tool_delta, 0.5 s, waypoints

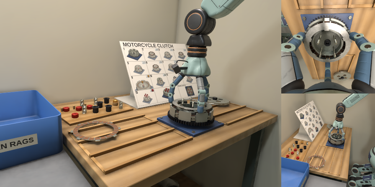R 178 183 646, 0 100 -1, -11 1 99, 123, tips 0 -72 147, 60 33 147, -60 33 147. Base. Camera 258, 1 24 97, 100 -4 0

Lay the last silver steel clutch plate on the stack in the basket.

R500500501500500500505t500497500i503502500m497502500
